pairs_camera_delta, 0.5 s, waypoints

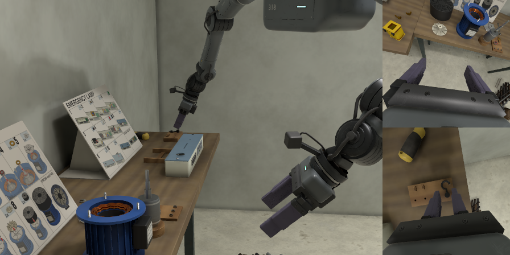R -60 -13 2256, -40 87 28, 16 -23 96, 28. L 147 159 921, -69 64 35, 16 -33 93, 94. Base. Camera 1383, -2 -97 -23

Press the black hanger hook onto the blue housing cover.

R: position x=+0 y=+17 z=+4 rotation rx=+0.1 ry=+0.3 rz=+0.1 | L: position x=+0 y=+0 z=+1
